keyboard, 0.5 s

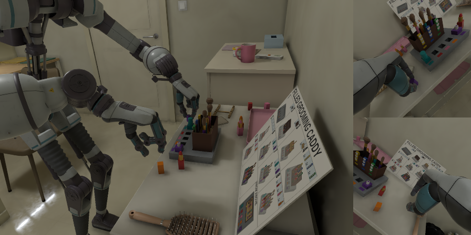R -97 374 579, 22 97 -3, 96 -22 -14, 13, tips 22 35 154, 23 82 155, 9 54 93. L 22 482 1016, 0 100 0, -85 0 53, 4, tips 21 -41 153, 24 -76 154, 9 -54 81. Base. Camera 528, -3 44 90, 100 7 0

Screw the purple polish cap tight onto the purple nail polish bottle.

L> a10 r75 s54 q6 x4 middle 0 -1 0
